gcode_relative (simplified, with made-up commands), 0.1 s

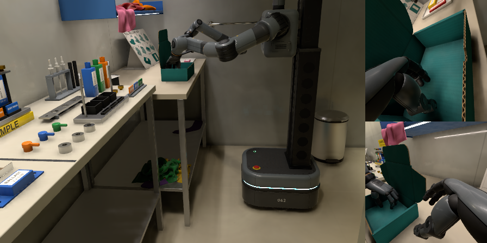R 636 -218 944, -12 67 -73, 91 37 19, 57, tips 16 10 124, 27 83 124, 6 84 125, -16 83 121. L 634 47 819, 0 2 -100, -61 80 1, 41, tips 16 -18 124, 26 -75 125, 6 -76 125, -15 -76 121. Base. Camera 263 1885 1187, 17 -93 -33, -98 -16 -5

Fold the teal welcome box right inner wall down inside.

T1 G91 G1 X18.0 Y2.4 Z1.5 A2.9 B3.6 C-5.7 S57.4
T2 G91 G1 X0.0 Y0.0 Z0.0 A0.0 B0.0 C0.0 S43.8
T2 M100 (ring) 0.0 1.1 1.0
